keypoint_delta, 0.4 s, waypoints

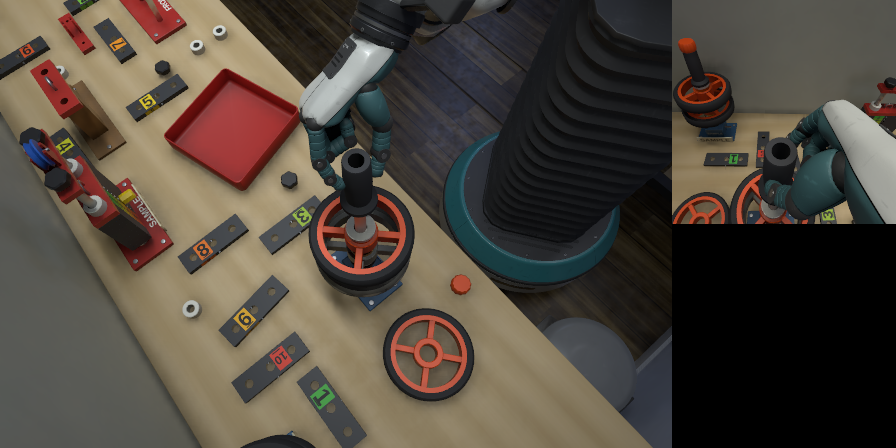R -12 449 233, 17 86 -49, -95 0 -32, 15, tips 15 26 124, 15 68 125, 7 44 64, -10 41 57, -21 40 52. Base. Camera 1626, -7 93 36, 100 8 0

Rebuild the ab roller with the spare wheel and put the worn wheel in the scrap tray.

R500460499486500496514500505t503520494i503479493m500501499r500503499l500501499 B500500500
